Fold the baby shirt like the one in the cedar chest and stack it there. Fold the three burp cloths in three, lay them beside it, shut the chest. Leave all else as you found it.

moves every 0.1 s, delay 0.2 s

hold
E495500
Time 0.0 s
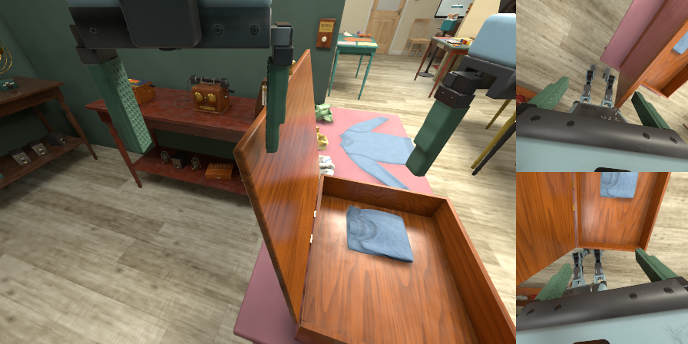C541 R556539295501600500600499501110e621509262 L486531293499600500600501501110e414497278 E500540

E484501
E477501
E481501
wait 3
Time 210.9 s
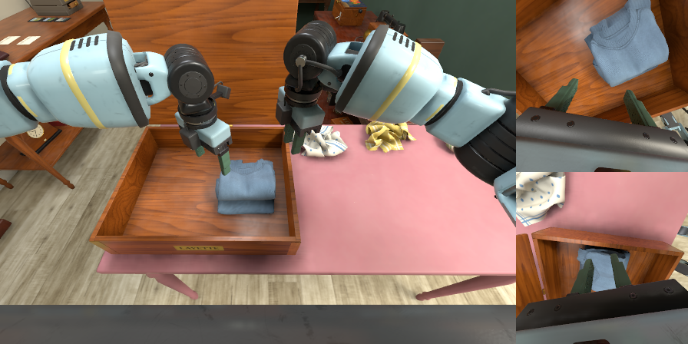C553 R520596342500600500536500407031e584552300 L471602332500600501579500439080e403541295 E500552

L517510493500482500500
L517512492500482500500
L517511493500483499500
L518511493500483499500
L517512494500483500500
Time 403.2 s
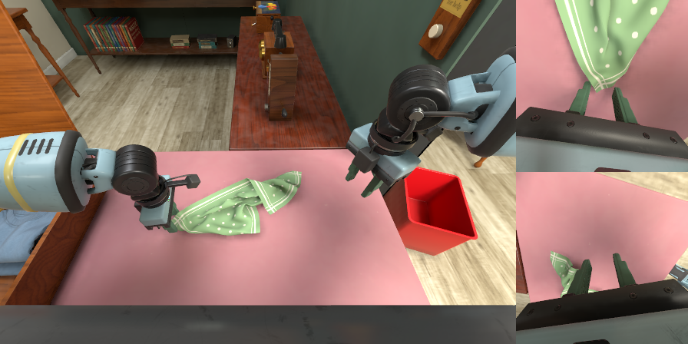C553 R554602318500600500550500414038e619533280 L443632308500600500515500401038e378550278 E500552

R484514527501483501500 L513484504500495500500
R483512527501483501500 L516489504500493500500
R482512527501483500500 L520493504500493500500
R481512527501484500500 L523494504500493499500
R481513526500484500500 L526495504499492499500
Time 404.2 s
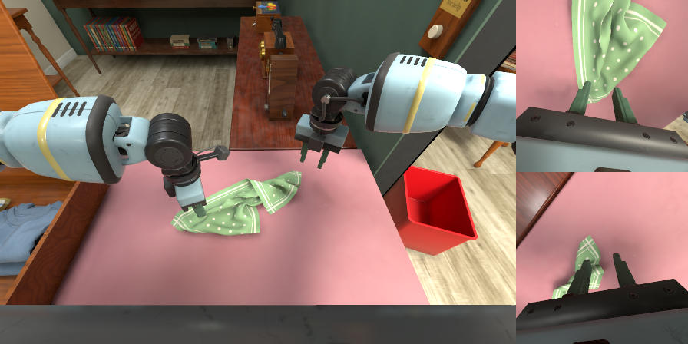C553 R536616347500600500591500459038e592543298 L463620313500600500537500407038e393547289 E500552

R493524509501489500500 L500500500
R495527506500492500500
R497518503500496500500
R499507501
R500500501
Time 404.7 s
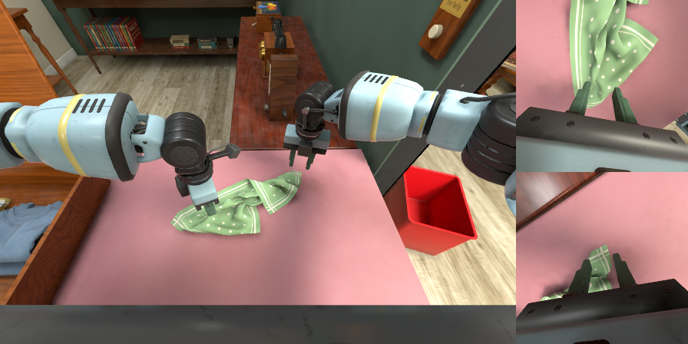C553 R531628353500600500598499480038e583551301 L468620313500600500539500408038e397546292 E500552

hold
R500500500
R501503499500499501500
R502507499
R501510498500498501500
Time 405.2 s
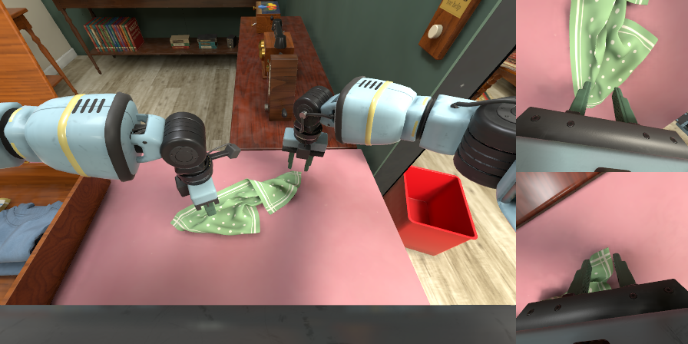C553 R530630353500600500598500482038e582552301 L468620313500600500539500408038e397546292 E500552

R501510498500497501500
R501510499
R500510500501498500500
R500510500
R500509500500499500495e498502500
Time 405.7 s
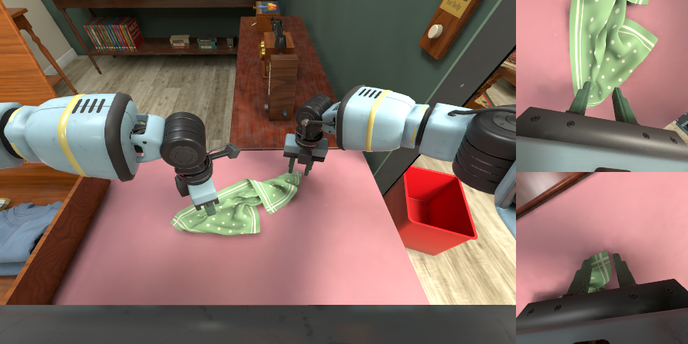C553 R531635352499600500599501486038e583555300 L468620313500600500539500408038e397546292 E500552

R499505500e497500501
R498503500500500500495e498500500
R497503500
R498503500500500500493
R497503500
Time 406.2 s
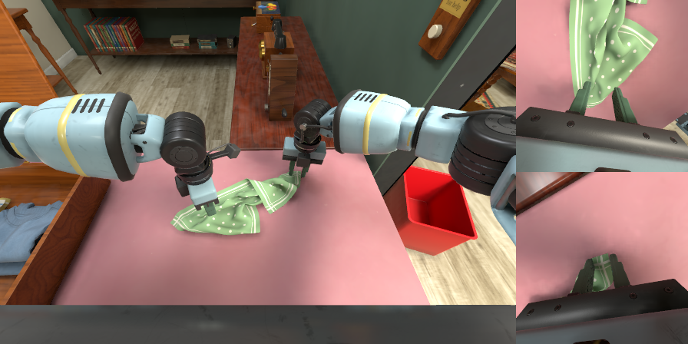C553 R530637353498600501599502487028e582556301 L468619313500600500539500408038e397546292 E500552

R498503500499500500496
R497503500
R497503500500500499493
hold
R499502499500500500497
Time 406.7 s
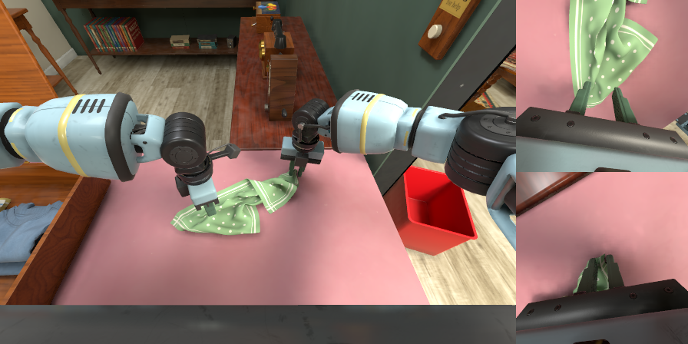C553 R529637353498600500599502487011e581556301 L468620313500600500539500408038e397546292 E500552

hold
R499502500499500500495
hold
R499502500
hold
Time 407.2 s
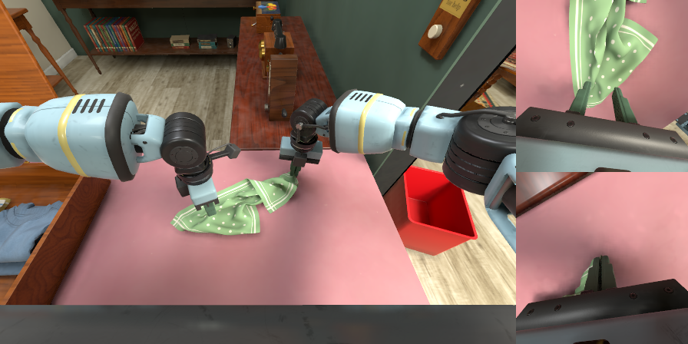C553 R528637353498600500599502487003e580556301 L468620313500600500539500408038e397546292 E500552

hold
R502497499500505499500 L510500502500498500500
R506493499500509499500 L521501503500496500500
R509490500500511499500 L527501504500495500500
R510491500499512499500 L528502504500495500500
R509493500499513499500 L528503504500494500500
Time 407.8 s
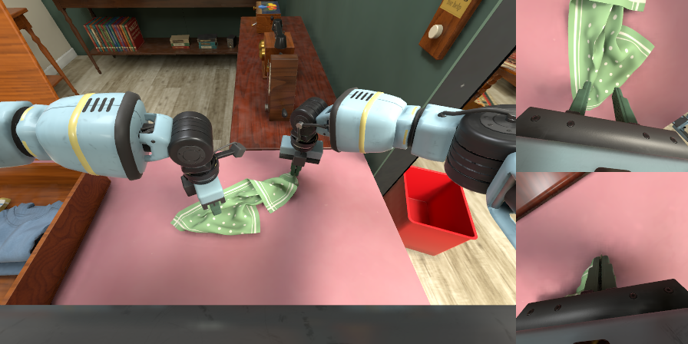C553 R529636353499600501598501480003e581555301 L472620314500600500542500409038e401546294 E500552

R510496500500514500500 L529503504500494500500
R511498501500514500500 L529504505500494500500e528502508
R512499501500513500500 L529505505500494499500e528502507
R512499500499513500500 L528506504500494499500
R512499500499513500500 L527507504500494500500
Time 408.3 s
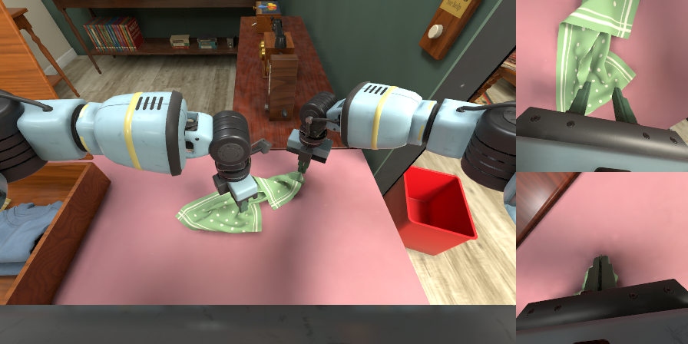C553 R535633353500600500589500455003e586553300 L489622317500600500552500415038e418549300 E500552

R512499501500513500500 L526509504500495500500
R512500501500513500500 L524512504500495500500
R511500501500512500500 L521514504500495500500
R509499501500510500500 L518514503501496500500
R506500500500506500500 L511508502
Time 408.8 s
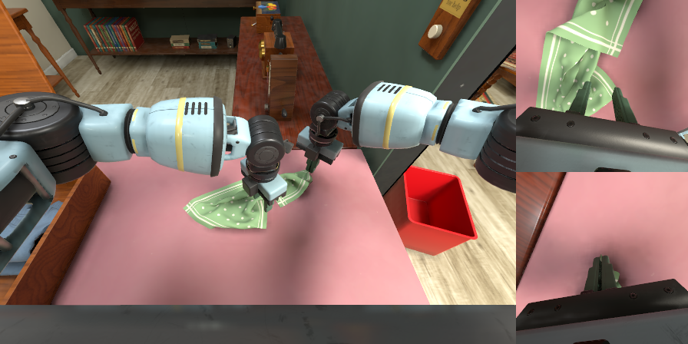C553 R542632353500600500576500435003e590552298 L503627320500600499561500421038e432554301 E500552

L504503500
hold
R499500500
hold
hold
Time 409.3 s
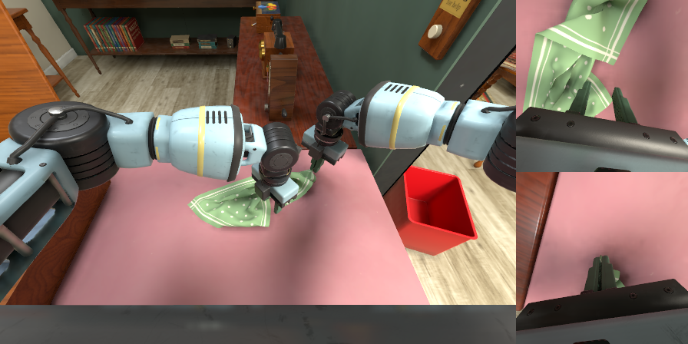C553 R544632353500600500571500429003e591552298 L507630320500600500563500422038e435556301 E500552

R500500500498502503500 L504501503500502500494
R500500500495503506500 L509502505500504500500
R501500501493504508500 L512504506500506500500
R501500500493504508500 L513504507501507500500
R500500500493504508500 L513504507501507501500
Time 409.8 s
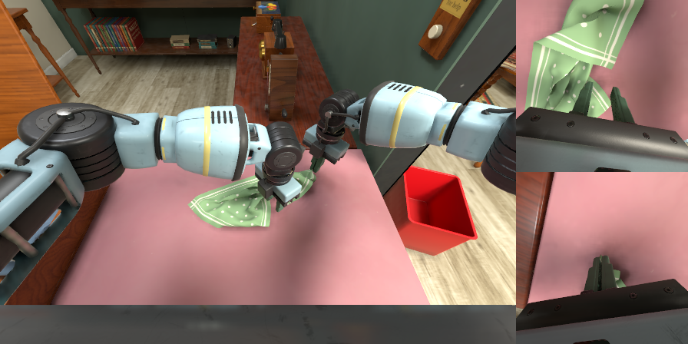C553 R544632353492600494568501427003e592554298 L510631322500600500558500419032e438556301 E500552

R500500500492505509500 L513503507501507501500
R500500501493505508500 L512504506501507500500
R500500501494504507500 L510504505501506500500
L506505503
L502506502e505500499
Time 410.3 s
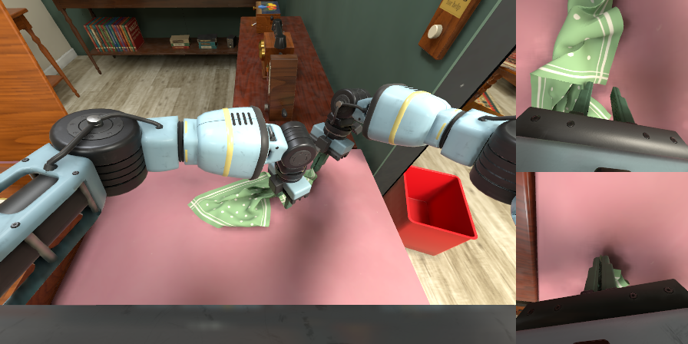C553 R544632353477596482562500421003e591558297 L516633326499600502548502412032e446558300 E500552

R500500500500500500500 L500508501
R500500500 L500509500
L501509500
L500507501500500500495
L499505501
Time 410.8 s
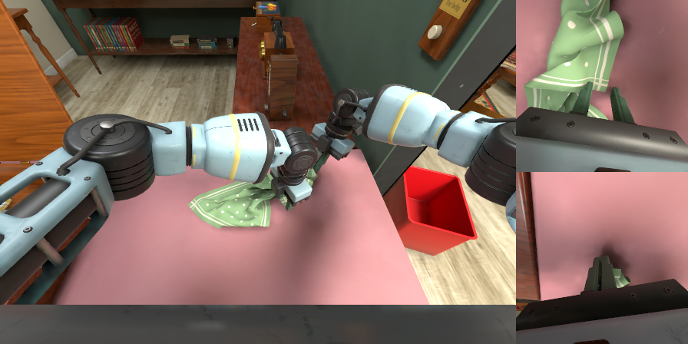C553 R544632353476595481562500421003e590559298 L517637326499600502547502412032e448560300 E500552

L499503501500500500495
L499503502
L499503502500500500493
L498503503
L498503502500500500494
